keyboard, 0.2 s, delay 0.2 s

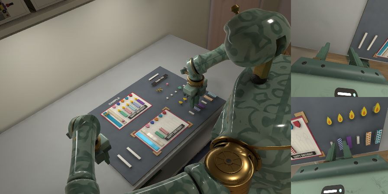R 152 847 865, 0 100 0, 72 1 69, 21. L -228 784 512, 0 100 0, 72 0 69, 60. Base. Camera 893, -6 67 74, 100 8 0

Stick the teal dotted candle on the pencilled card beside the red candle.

R> d29 w24
